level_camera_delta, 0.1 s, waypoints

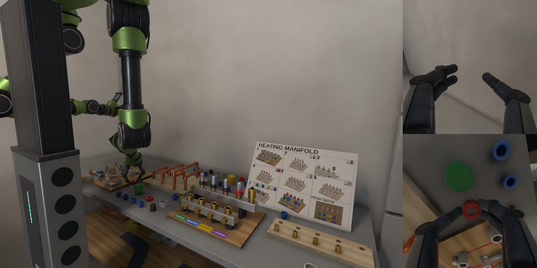R -354 429 1049, -5 100 -2, -85 -5 -52, 25, tips 0 -20 144, 12 21 146, -12 22 146. L -428 2 1247, 50 -47 73, 27 88 38, 44, tips 0 31 145, 12 -30 147, -12 -30 147. Base. Camera 481, 0 17 99, 100 0 0

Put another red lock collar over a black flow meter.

R612425453500522499485t500520492i500482494m500480493 L500500499500500500501t500500500i500500500m500500500 B500500500
